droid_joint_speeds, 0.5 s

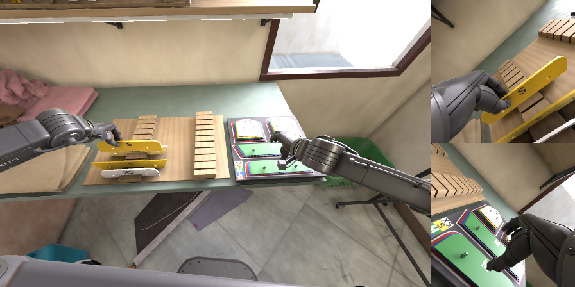R joints 51 62 -70 129 25 -62 61, 490 -178 116, 22 2 -98, 95 24 22, 66, tips 12 0 105, 18 79 106, 3 79 105, -11 79 103, -23 79 90. L joints 42 86 -55 119 -126 53 -127, 471 375 127, 1 -5 -100, -99 -14 0, 0, tips 13 -33 104, 19 -45 105, 6 -44 105, -8 -34 50, -18 -34 45. Torso joints 717. Base. Head 4 51. Camera 128 7 582, 63 5 -78, 8 -100 0

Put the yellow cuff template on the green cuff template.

[-0.16, -0.20, -0.08, 0.08, -0.92, -0.04, 0.01, 0.18, 0.000, 0.000, 0.000, 0.000, 0.000, 0.000, 0.000, 0.000, 0.000, 0.000, 0.000, 0.000, 0.000, 0.000, 0.000, 0.23, -0.50, 0.06, -0.10, 0.27, 0.17, 0.23, 1.00, 0.000, 0.000, 0.000, 0.000, 0.000, 0.000, 0.000, 0.000, 0.000, 0.000, -0.001, -0.003, -0.001, -0.002, -0.002, 0.001, 0.000, 0.000, 0.000, 0.00, 0.00]
